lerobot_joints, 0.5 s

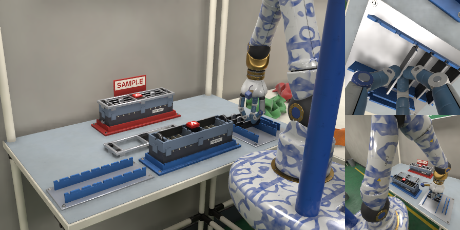R joints 9 18 -21 125 10 39 -36, 384 -163 55, 1 0 -100, 100 -1 1, 2, tips 0 -11 147, 7 5 146, -7 4 147. Torso joints 525. Base. Camera -449 839 563, 73 -57 -37, -61 -79 2
{"j1.pos": 8.6, "j2.pos": 17.7, "j3.pos": -20.6, "j4.pos": 125.0, "j5.pos": 10.5, "j6.pos": 38.5, "j7.pos": -35.6, "grip.pos": 2, "thumb_x.pos": 0.0, "thumb_y.pos": -11.4, "thumb_z.pos": 146.8, "index_x.pos": 7.0, "index_y.pos": 4.5, "index_z.pos": 146.3, "middle_x.pos": -6.6, "middle_y.pos": 4.4, "middle_z.pos": 146.7, "t1.pos": 525.4, "forward.pos": 0.0, "left.pos": 0.0, "turn_left.pos": 0.0}

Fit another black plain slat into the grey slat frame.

{"j1.pos": 3.7, "j2.pos": 8.4, "j3.pos": -21.8, "j4.pos": 119.6, "j5.pos": 3.0, "j6.pos": 54.0, "j7.pos": -26.2, "grip.pos": 0, "thumb_x.pos": 0.0, "thumb_y.pos": -7.7, "thumb_z.pos": 145.2, "index_x.pos": 4.2, "index_y.pos": 2.2, "index_z.pos": 144.5, "middle_x.pos": -4.2, "middle_y.pos": 2.3, "middle_z.pos": 145.2, "t1.pos": 525.4, "forward.pos": 0.0, "left.pos": -0.1, "turn_left.pos": 0.0}
